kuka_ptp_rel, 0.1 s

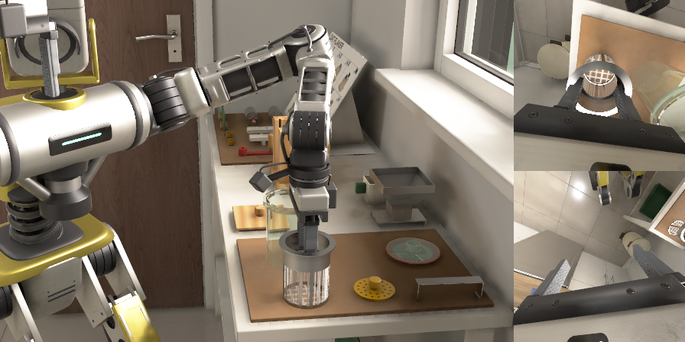R joints -6 144 52 96 -28 108 -133, 280 -195 1188, 0 0 -100, 0 100 0, 110. L joints 122 50 -124 112 -75 75 -77, 411 229 864, 0 0 -100, -77 64 0, 53. Torso joints 291. Base. Camera 1063 -560 1409, -65 67 -37, 72 70 0

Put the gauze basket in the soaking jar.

L: PTP_REL {A1 0.31, A2 0.04, A3 0.21, A4 -0.03, A5 0.31, A6 0.40, A7 -0.07}
L: GRIP(55.1)
